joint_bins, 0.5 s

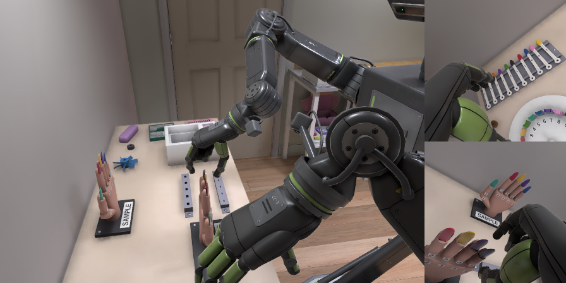R joints 122 19 -117 109 -113 73 -73, 518 -52 201, 15 -1 -99, 97 -22 15, 28, tips 15 17 124, 15 77 125, 6 44 73, -10 40 63, -22 39 57. L joints 70 54 -35 110 63 -102 37, 495 298 270, 0 0 -100, -100 0 0, 96, tips 15 12 123, 21 -106 124, 4 -106 125, -13 -107 122, -28 -104 102. Torso joints 354. Base. Camera 569 554 609, -10 -87 -47, -99 13 -3

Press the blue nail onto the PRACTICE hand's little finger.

138 130 133 125 140 130 117 75 128 128 128 128 128 128 128 128 128 128 128 130 129 128 129 128 128 128 128 128 128 128 255 128 128 128 128 128 128 128 128 128 128 128 128 128 128 128 128 128 128 128
